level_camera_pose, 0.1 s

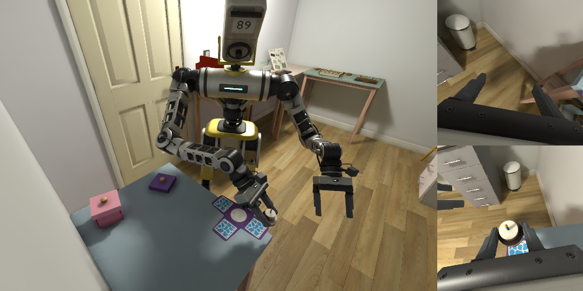R 173 511 386, 60 67 -44, -59 0 -80, 45. L 399 534 422, -4 70 -71, -100 0 5, 91. Base. Camera 590, 2 55 84, 100 -3 0
R543628346560567456441500420045 L600634355496570429400500505091 B500500500

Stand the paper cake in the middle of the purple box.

R541628348560567456441500419043 L591634358488564424401497513091
